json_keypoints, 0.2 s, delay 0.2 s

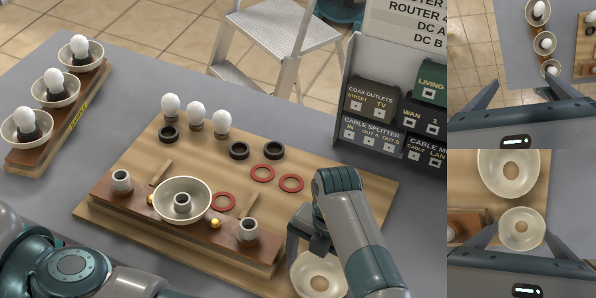R 437 -504 897, 0 0 -100, -18 -98 0, 120. L 564 409 1205, 0 0 -100, 0 -100 0, 128. Base. Camera -264 -633 1917, 65 31 -70, 43 -90 -1
{"right": {"points": [437.6, -504.2, 1017.4, 449.7, -435.1, 897.4, 425.0, -573.3, 897.4]}, "left": {"points": [564.2, 408.8, 1325.4, 564.0, 334.8, 1205.4, 563.9, 482.8, 1205.4]}, "base": [0.0, 0.0, 0.000]}

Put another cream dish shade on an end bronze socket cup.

{"right": {"points": [438.6, -496.1, 1062.6, 448.9, -437.0, 942.6, 427.8, -555.1, 942.6]}, "left": {"points": [564.2, 409.0, 1325.3, 564.1, 334.9, 1205.4, 564.0, 482.9, 1205.3]}, "base": [0.1, -0.1, 0.000]}
